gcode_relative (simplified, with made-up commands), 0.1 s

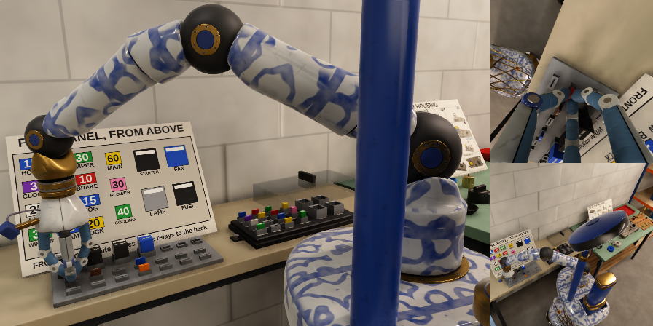R 312 530 36, 0 -1 -100, 98 20 0, 2, tips 0 -10 146, 6 6 144, -6 5 144. Base. Camera -384 394 376, 94 -27 -22, -29 -96 -3

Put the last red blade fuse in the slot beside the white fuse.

G91 G1 X1.5 Y-6.6 Z11.4 A0.0 B0.0 C0.0 S0.0
